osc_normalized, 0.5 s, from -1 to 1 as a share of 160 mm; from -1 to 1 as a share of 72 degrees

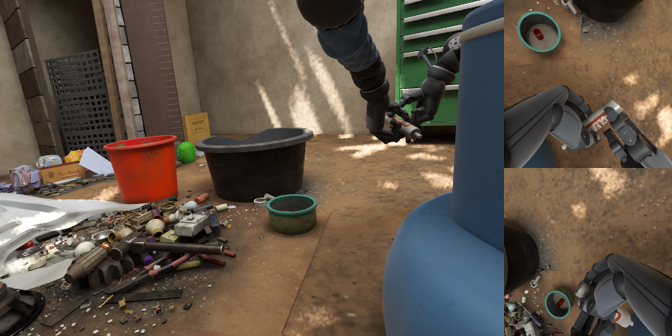R 548 6 298, 10 91 -41, 24 -42 -88, 23, tips 17 29 123, 26 69 124, 6 69 124, -14 43 56. L 501 15 283, 13 -90 -41, -26 -43 87, 26, tips 17 -25 124, 25 -68 125, 6 -67 126, -13 -40 67. Camera -244 457 398, 97 -5 -24, -7 -99 -10

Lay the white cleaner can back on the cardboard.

[0.000, 0.000, 0.000, 0.000, 0.000, 0.000, 0.82, 0.000, 0.000, 0.000, 0.000, 0.000, 0.000, 0.000, 0.000, 0.000, 0.000, 0.000, 0.000, 0.000, 0.000, 0.000, 0.000, 0.000, 0.000, 0.82, 0.011, -0.131, -0.043, -0.008, 0.054, -0.018, 0.000, 0.063, -0.029, 0.000, 0.000, -0.019]
